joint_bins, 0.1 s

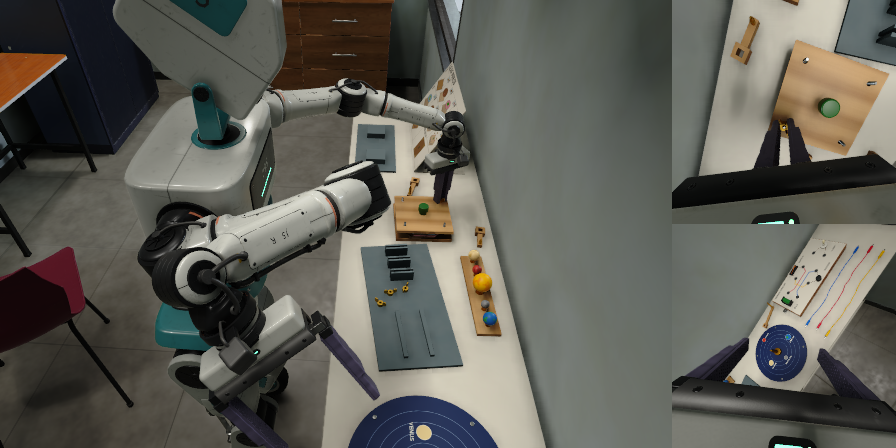R joints 109 -14 60 133 87 111 -51, 311 -465 403, 55 -15 -82, -78 -42 -45, 128. L joints 78 42 -94 45 -88 76 -59, 580 438 59, 0 -1 -100, -88 -47 0, 14. Torso joints 397. Base. Camera 351 -745 986, -6 74 -67, 100 8 -1

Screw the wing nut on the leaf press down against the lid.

128 128 128 128 128 128 128 255 128 128 129 129 127 128 84 0 128 128 128 128
